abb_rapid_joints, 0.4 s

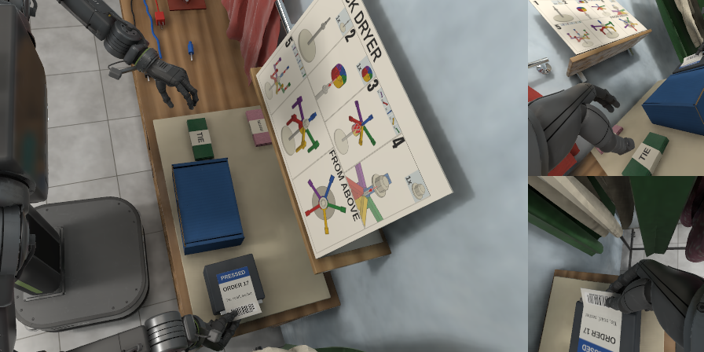R joints -24 33 12 121 28 -59 129, 431 -346 101, 74 51 -44, 7 -70 -71, 0, tips 13 32 105, 21 45 106, 5 43 105, -8 34 55, -17 33 50. L joints -21 71 -19 130 -13 -5 75, 383 182 163, 33 -47 -82, -74 41 -53, 54, tips 13 -6 104, 20 -73 105, 5 -73 105, -8 -34 55, -18 -33 50. Torso joints 746. Base. Camera 306 -408 1056, 25 37 -90, 96 -20 18
T_ROB_R: MoveAbsJ [-23.6,32.7,12.0,120.7,28.3,-59.5,128.8], vmax, fine, tool0;
T_ROB_R: g_MoveTo 0.0;
T_ROB_R: Set_thumb [12.9,32.1,105.2];
T_ROB_R: Set_index [20.6,44.9,106.3];
T_ROB_R: Set_middle [4.8,42.8,105.5];
T_ROB_R: Set_ring [-8.3,34.0,55.5];
T_ROB_R: Set_little [-17.4,32.8,50.1];
T_ROB_L: MoveAbsJ [-21.1,71.3,-19.5,130.3,-12.6,-5.4,75.5], vmax, fine, tool0;
T_ROB_L: g_MoveTo 54.0;
T_ROB_L: Set_thumb [12.8,-6.1,104.2];
T_ROB_L: Set_index [19.7,-72.6,105.4];
T_ROB_L: Set_middle [5.0,-72.7,104.7];
T_ROB_L: Set_ring [-8.4,-33.9,55.2];
T_ROB_L: Set_little [-17.9,-32.9,50.1];
Set_torso [746.5];
Set_base [0.0,0.0,0.0];

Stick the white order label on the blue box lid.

T_ROB_R: MoveAbsJ [-23.6,32.9,13.1,124.6,28.2,-63.0,130.2], vmax, fine, tool0;
T_ROB_R: Set_thumb [13.8,44.4,100.2];
T_ROB_R: Set_index [18.4,39.5,103.0];
T_ROB_R: Set_middle [4.8,39.6,102.1];
T_ROB_R: Set_ring [-8.3,34.0,52.1];
T_ROB_R: Set_little [-17.4,32.8,48.1];
T_ROB_L: MoveAbsJ [-21.1,71.3,-19.4,130.4,-12.6,-5.4,75.5], vmax, fine, tool0;
T_ROB_L: g_MoveTo 53.8;
T_ROB_L: Set_thumb [12.7,-5.7,104.4];
T_ROB_L: Set_index [20.0,-71.9,105.3];
T_ROB_L: Set_little [-17.7,-33.0,50.3];
